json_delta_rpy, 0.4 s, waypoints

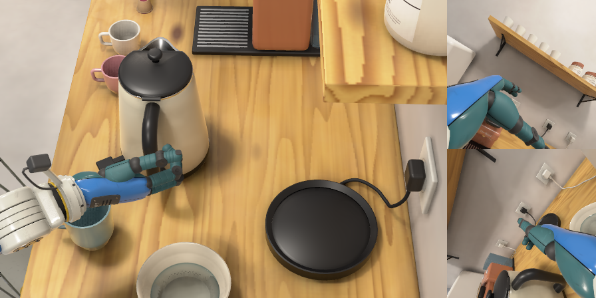R 487 -240 1118, 37 92 10, 88 -32 -35, 0, tips 64 96 80, 23 81 105, 5 84 111. L 467 193 1234, 42 -90 -14, -89 -38 -24, 96, tips 15 12 123, 21 -106 124, 4 -106 125. Camera 591 -934 1939, 0 63 -78, 100 -3 -2

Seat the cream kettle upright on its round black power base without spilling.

{"right": {"position": {"x": -6.8, "y": 31.5, "z": -48.4}, "thumb": {"thumb_x": 0.6, "thumb_y": 0.0, "thumb_z": -0.4}, "index": {"index_x": -0.1, "index_y": 0.7, "index_z": 0.3}, "middle": {"middle_x": 0.0, "middle_y": -0.1, "middle_z": 0.0}}, "left": {"position": {"x": 0.1, "y": 0.0, "z": 0.0}, "rotation": {"roll": 0.0, "pitch": -0.1, "yaw": 0.0}}}
